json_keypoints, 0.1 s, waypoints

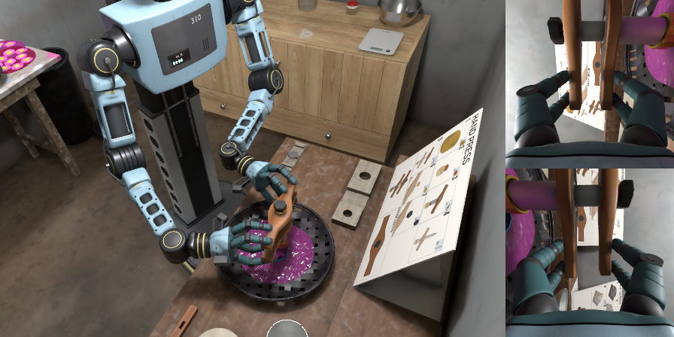R 626 -198 949, 69 73 0, 0 0 100, 61, tips 18 -41 132, 19 36 131, -19 37 131, -19 -42 132. L 555 -53 948, 100 5 0, 0 0 -100, 54, tips 19 37 130, 19 -34 131, -19 -33 131, -19 36 131. Base. Camera 1025 -522 1745, -55 42 -72, 67 74 -8
{"right": {"points": [543.7, -284.7, 949.1, 626.5, -197.8, 908.7, 626.1, -197.5, 989.6], "thumb": [18.4, -40.7, 131.5], "index": [18.6, 36.4, 131.3], "middle": [-18.6, 36.7, 131.4], "ring": [-18.6, -41.7, 131.7]}, "left": {"points": [435.2, -59.0, 948.6, 555.0, -53.3, 911.4, 555.1, -53.0, 985.5], "thumb": [19.2, 36.8, 130.0], "index": [18.6, -33.6, 130.6], "middle": [-18.6, -33.0, 130.6], "ring": [-18.6, 36.2, 131.0]}, "base": [0.0, 0.0, 0.000]}

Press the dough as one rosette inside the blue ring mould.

{"right": {"points": [544.7, -285.9, 949.6, 626.9, -198.4, 940.3, 626.7, -198.4, 960.3], "thumb": [18.4, -2.7, 120.5], "index": [18.6, -13.6, 108.8], "middle": [-18.6, -13.3, 109.4], "ring": [-18.6, 15.4, 108.2]}, "left": {"points": [434.7, -60.0, 948.9, 554.4, -53.6, 917.4, 554.7, -53.6, 979.5], "thumb": [18.1, 28.3, 129.5], "index": [18.6, -19.6, 128.6], "middle": [-18.6, -19.0, 128.6], "ring": [-18.6, 26.3, 129.5]}, "base": [0.3, -0.3, 0.001]}
